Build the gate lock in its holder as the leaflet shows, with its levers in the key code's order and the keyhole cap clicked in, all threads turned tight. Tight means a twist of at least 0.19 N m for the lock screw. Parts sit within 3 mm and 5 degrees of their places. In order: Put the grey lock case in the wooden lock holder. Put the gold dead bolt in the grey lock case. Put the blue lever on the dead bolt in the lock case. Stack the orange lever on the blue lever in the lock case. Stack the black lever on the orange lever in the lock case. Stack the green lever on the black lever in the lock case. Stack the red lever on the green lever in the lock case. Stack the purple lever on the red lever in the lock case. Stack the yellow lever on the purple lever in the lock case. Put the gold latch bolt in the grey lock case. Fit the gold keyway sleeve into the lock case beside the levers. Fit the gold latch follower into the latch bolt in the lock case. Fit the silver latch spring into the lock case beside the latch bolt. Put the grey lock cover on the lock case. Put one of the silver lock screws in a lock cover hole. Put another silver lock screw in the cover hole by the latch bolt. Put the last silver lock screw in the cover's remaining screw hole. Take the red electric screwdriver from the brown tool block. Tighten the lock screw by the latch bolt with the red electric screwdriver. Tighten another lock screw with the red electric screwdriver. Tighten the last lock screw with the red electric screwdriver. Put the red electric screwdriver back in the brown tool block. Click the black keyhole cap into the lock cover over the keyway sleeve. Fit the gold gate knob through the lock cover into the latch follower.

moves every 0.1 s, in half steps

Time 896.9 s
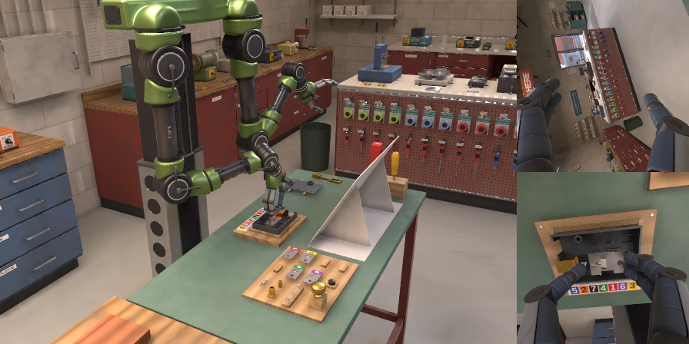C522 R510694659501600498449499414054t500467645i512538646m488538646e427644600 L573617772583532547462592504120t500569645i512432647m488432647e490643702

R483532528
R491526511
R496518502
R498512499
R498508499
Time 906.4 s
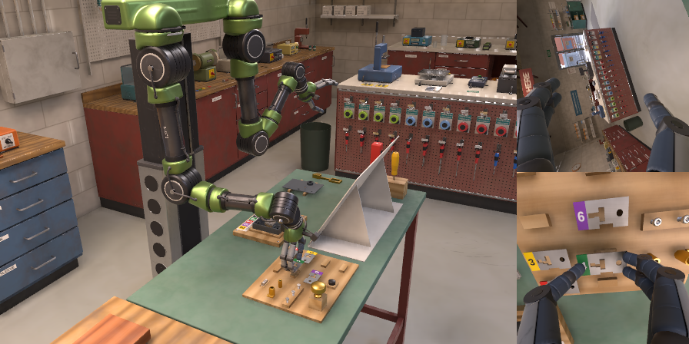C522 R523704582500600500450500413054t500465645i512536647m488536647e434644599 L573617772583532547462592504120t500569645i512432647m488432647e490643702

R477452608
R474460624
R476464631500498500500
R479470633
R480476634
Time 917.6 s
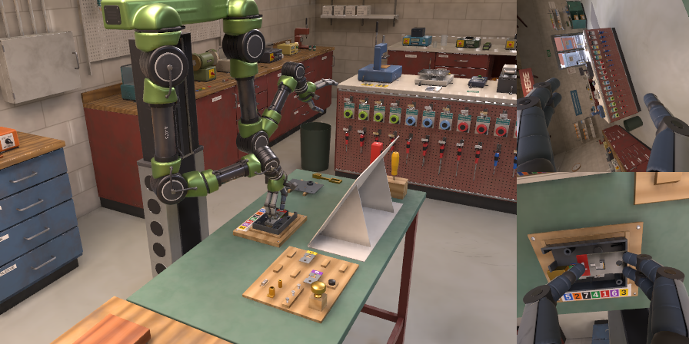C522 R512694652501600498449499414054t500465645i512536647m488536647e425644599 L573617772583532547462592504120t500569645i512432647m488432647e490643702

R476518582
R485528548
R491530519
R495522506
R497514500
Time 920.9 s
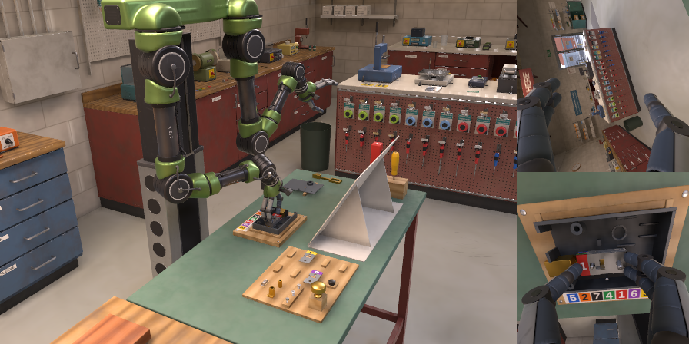C522 R509705663500600500450500414059t500461645i512538647m488538647e428644600 L573617772583532547462592504120t500569645i512432647m488432647e490643702

hold
R498490499
R498472499t500499500
R498458499
R497450497
R497458497t500501500
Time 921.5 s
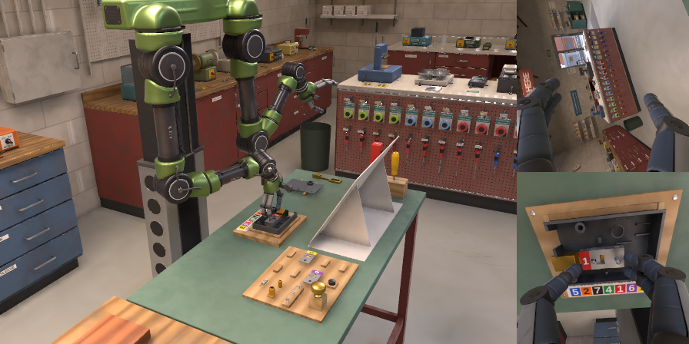C522 R509700663500600500450500414060t500460645i512538647m488538647e427644600 L573617772583532547462592504120t500569645i512432647m488432647e490643702

R498472499
hold
hold
hold
hold
R505496483t500498500i500502500m500502500
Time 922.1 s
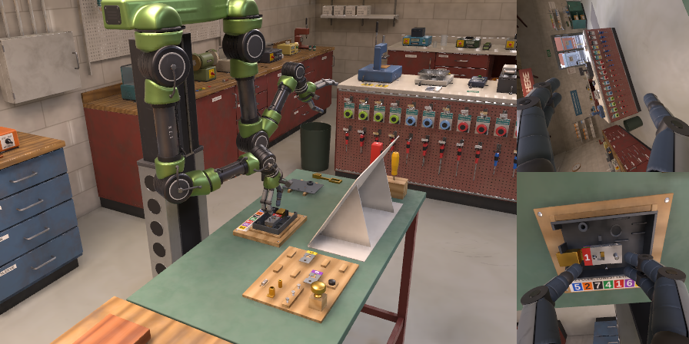C522 R509697663500600500450500414059t500461645i512538647m488538647e428644600 L573617772583532547462592504120t500569645i512432647m488432647e490643702

R512494462
R525490432
R536486407501500498500
R545484385
R547486374500500497500
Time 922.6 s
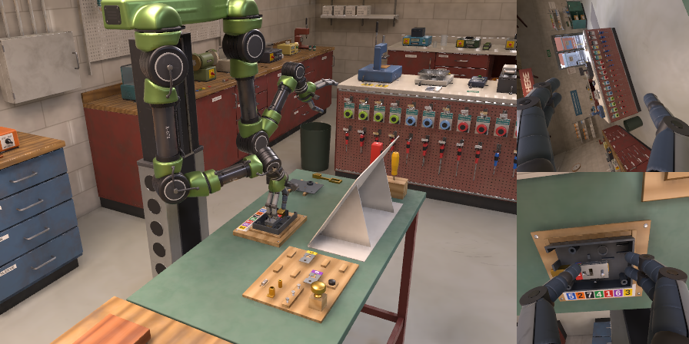C522 R514695649501600501450501414063t500459645i512539647m488539647e426644600 L573617772583532547462592504120t500569645i512432647m488432647e490643702

R545492369
R542498367
R539504364498498499500
R535508363
R532512363497498500500
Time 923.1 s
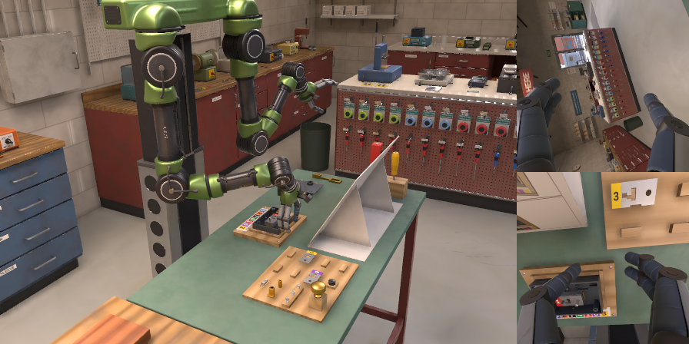C522 R524695622501600501450501413063t500459645i512539647m488539647e428644601 L573617772583532547462592504120t500569645i512432647m488432647e490643702

R532512363
R531514362
R531512362497500500500
R531508362
R534504365
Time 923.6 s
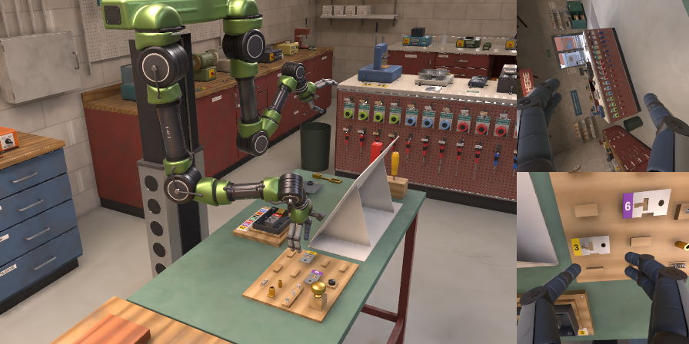C522 R531697594501600500451501413063t500459645i512539647m488539647e437643599 L573617772583532547462592504120t500569645i512432647m488432647e490643702

R534502365499500502500
R534502373
R525514402
R514526438
R505528470500502500500
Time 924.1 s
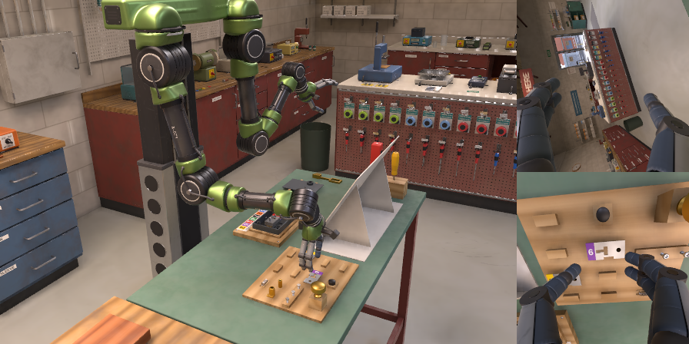C522 R537700572500600500451500413063t500459645i512539647m488539647e449641592 L573617772583532547462592504120t500569645i512432647m488432647e490643702

R501524487
R500516497
R498512499
hold
hold
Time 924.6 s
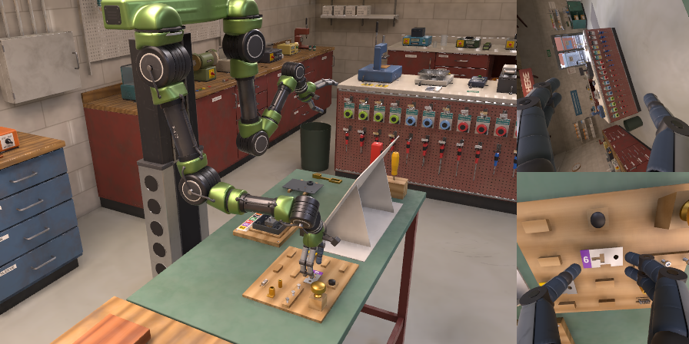C522 R537703570500600500450500413063t500459645i512539647m488539647e450641591 L573617772583532547462592504120t500569645i512432647m488432647e490643702

hold
hold
hold
R497512500
R499524502
R499534502
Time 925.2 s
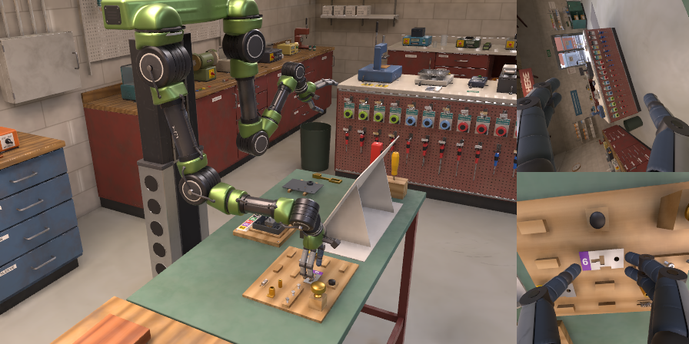C522 R538706570500600500450500413063t500459645i512539647m488539647e450641591 L573617772583532547462592504120t500569645i512432647m488432647e490643702

R497534503
R497524500
R496514502
R497504500
hold
hold
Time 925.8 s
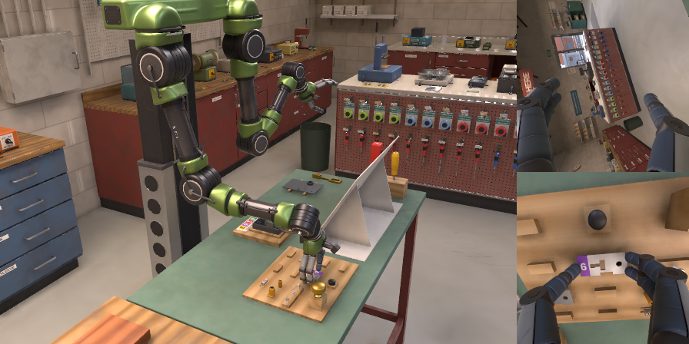C522 R537710570500600500450500413063t500459645i512539647m488539647e451641591 L573617772583532547462592504120t500569645i512432647m488432647e490643702

hold
Rt500504500i500496500m500496500
Rt500505500i500495500m500495500
Rt500505500
Rt500505500i500495500m500495500
Rt500505500i500495500m500495500
Rt500505500i500495500m500495500
Rt500501500i500499500m500499500
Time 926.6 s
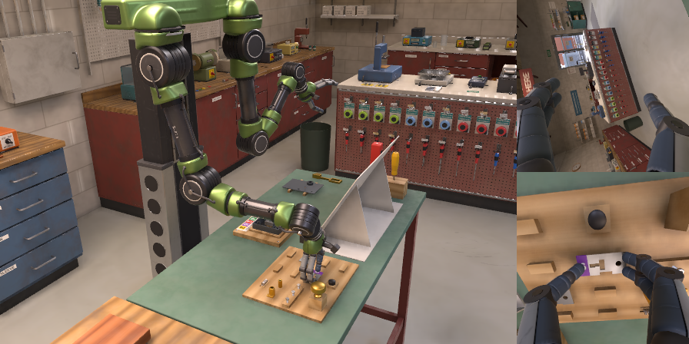C522 R537710570500600500450500413054t500465646i512535647m488536647e451641591 L573617772583532547462592504120t500569645i512432647m488432647e490643702

R497502500500500500500t500506499i500495499m500495499
Rt500512497i500490498m500490498
Rt500517496i500487498m500487498
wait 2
R497486500
R496468505
R492456525
R482454551
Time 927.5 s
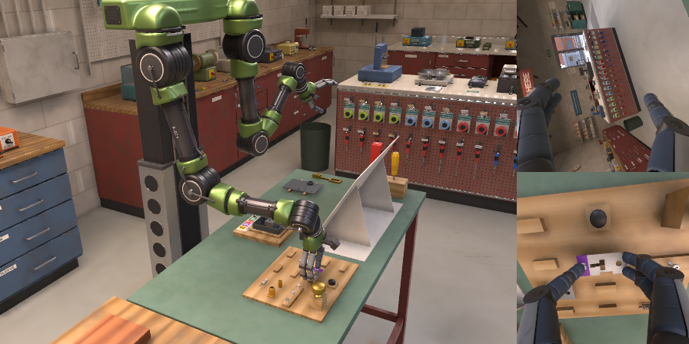C522 R537706571500600500450500413053t500465645i512536647m488536647e450641592 L573617772583532547462592504120t500569645i512432647m488432647e490643702

R473458583
R465462607
R461468623498500499500
R462472629
R460476630500502500500
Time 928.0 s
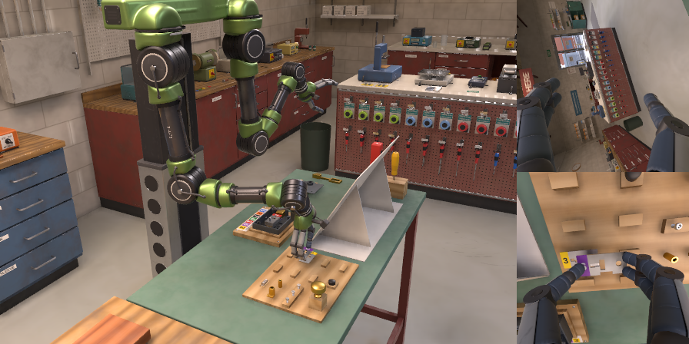C522 R531699592501600499450499413053t500465645i512536647m488536647e438643599 L573617772583532547462592504120t500569645i512432647m488432647e490643702

R460478630500502500500
R460482630
R460484630
R459486632
R459488632
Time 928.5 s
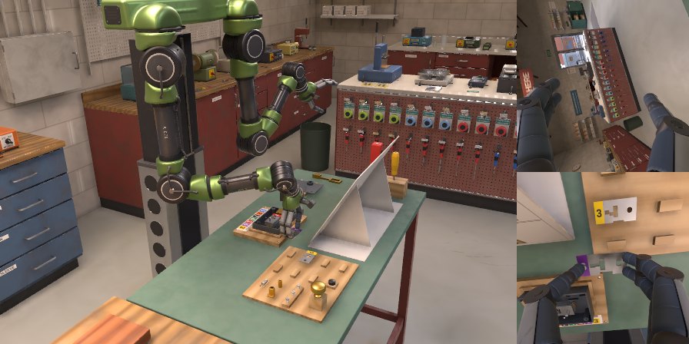C522 R523695619500600498449498414053t500465645i512536647m488536647e428644601 L573617772583532547462592504120t500569645i512432647m488432647e490643702

R458490633504500498500
R456492632
R455494631
R456494629
R453496626503498500500
